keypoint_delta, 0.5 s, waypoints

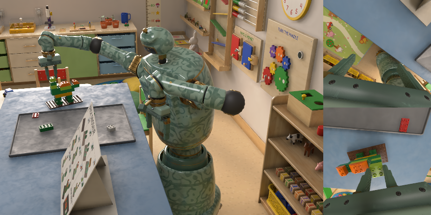R -604 726 1929, 1 100 0, -86 1 -51, 31. L -19 729 1322, 0 100 0, -58 0 82, 110. Base. Camera 893, 0 43 90, 100 0 0

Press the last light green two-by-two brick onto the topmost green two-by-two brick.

R499516501492499494509499504 L500500500 B500500500
